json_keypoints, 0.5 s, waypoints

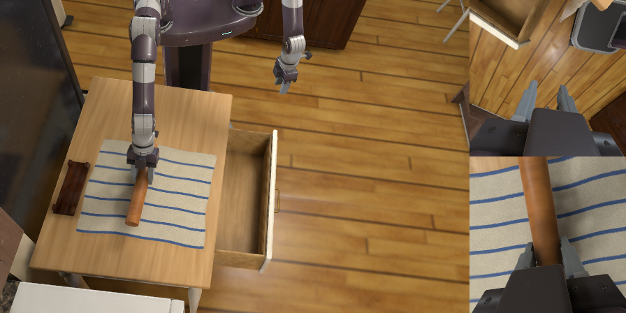R 635 -393 950, 34 -17 -92, -44 -90 1, 43. L 430 198 1000, 1 0 -100, -100 1 -1, 36. Base. Camera 1295 -439 2235, -44 25 -86, 34 94 10
{"right": {"points": [593.6, -371.8, 1060.5, 648.5, -364.4, 949.4, 620.6, -421.1, 949.8]}, "left": {"points": [429.5, 197.8, 1120.4, 402.0, 198.2, 1000.2, 458.2, 197.5, 1000.5]}, "base": [0.0, 0.0, 0.000]}

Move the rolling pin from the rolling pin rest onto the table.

{"right": {"points": [627.7, -274.0, 1036.7, 680.2, -271.4, 926.0, 658.6, -316.0, 925.8]}, "left": {"points": [429.3, 198.0, 1120.4, 401.8, 198.3, 1000.3, 458.1, 197.6, 1000.6]}, "base": [0.3, 0.0, 0.001]}
